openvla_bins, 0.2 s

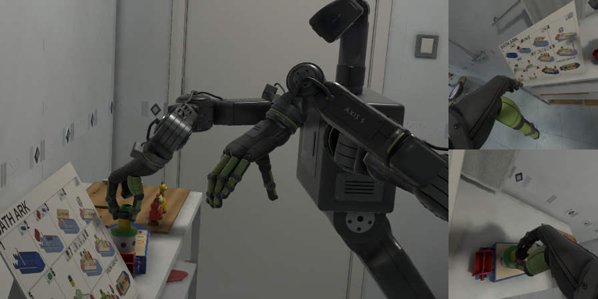R -218 141 1639, -6 98 21, -88 -15 45, 22, tips 16 26 125, 25 63 126, 6 63 125, -10 43 56, -22 42 51. L 33 81 1299, -5 98 20, 90 -4 42, 96, tips 15 12 123, 21 -106 124, 4 -106 125, -13 -107 122, -28 -104 102. Base. Camera 613, 6 -98 -21

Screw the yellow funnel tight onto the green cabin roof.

127 127 127 129 85 120 72 128 123 128 128 133 128 128 132 128 128 128 128 128 128 128 128 128 128 128 128 128 255 128 128 128 128 128 128 128 128 128 128 128 128 128 128 128 128 128 128
